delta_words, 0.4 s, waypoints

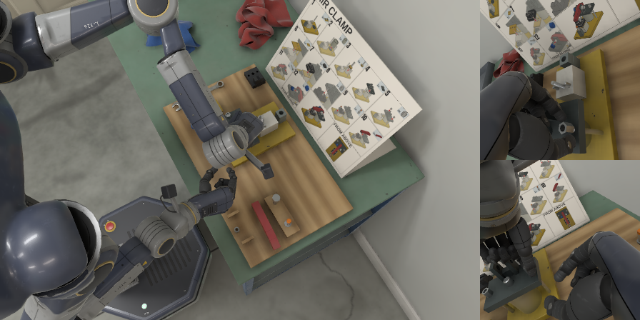R -62 910 333, 9 47 88, 100 0 -10, 10, tips 15 29 124, 15 64 125, 6 43 74, -10 40 66, -21 39 59. L -5 928 423, -18 98 12, -58 -1 -81, 8, tips 15 -30 124, 16 -64 125, 7 -44 74, -10 -40 66, -21 -39 59. Base. Camera 1049, -2 93 37, 100 2 0

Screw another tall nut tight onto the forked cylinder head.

R down 1 open 1t500501500i500500500m500500500r500500499l500500500 L right 0 tipaway 0 close 8t500495500i500505500m500500499l500500500 B500500500
